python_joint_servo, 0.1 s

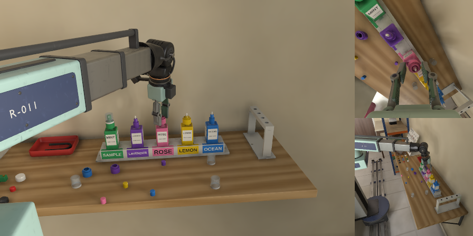R joints 28 88 109 109 7 -77 -87, 697 -314 141, 21 2 -98, 83 -53 17, 38. Torso joints 702. Camera -198 -315 530, 91 -5 -40, -7 -100 -3
arm.servo_j([0.486, 1.529, 0.109, 0.109, 0.115, -1.351, -1.519])
arm.gripper.move(0.038)
torso.move(0.702)

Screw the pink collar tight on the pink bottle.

arm.servo_j([0.473, 1.535, 0.117, 0.117, 0.073, -1.417, -2.002])
